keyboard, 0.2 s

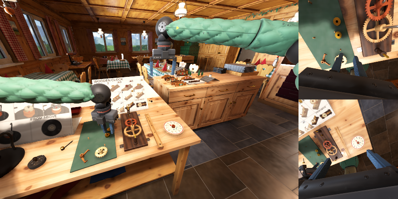R 74 129 584, 0 100 0, 99 0 10, 110. L -209 385 401, 0 100 0, 99 0 -16, 32. Base. Camera 496, 0 45 89, 100 0 0

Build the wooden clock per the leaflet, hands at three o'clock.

L> a18 f20 s30 e1
